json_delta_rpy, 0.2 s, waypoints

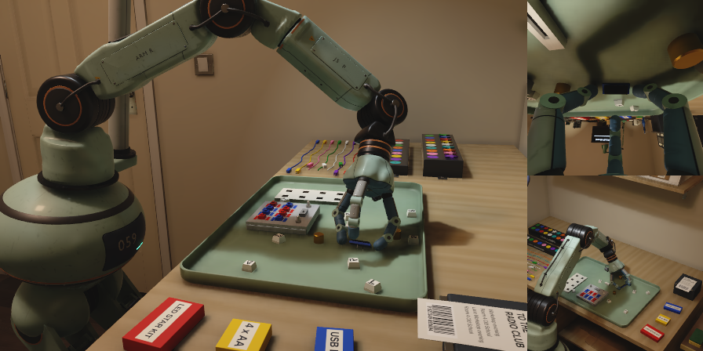R 558 -28 30, -8 -62 -78, 81 -50 31, 58, tips 0 -37 147, 32 19 147, -32 19 147. Base. Camera 644 -768 352, -32 91 -27, 95 32 -4

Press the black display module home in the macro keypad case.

{"arm": {"position": {"x": 0.1, "y": -0.1, "z": -2.9}, "rotation": {"roll": 0.1, "pitch": -0.1, "yaw": 0.0}, "grip": 0.36, "thumb": {"thumb_x": 0.0, "thumb_y": 6.2, "thumb_z": -0.1}, "index": {"index_x": -5.0, "index_y": -3.0, "index_z": 0.0}, "middle": {"middle_x": 5.0, "middle_y": -3.0, "middle_z": 0.0}}, "base": {"forward": -0.1, "left": 0.2, "turn_left": 0.0}}
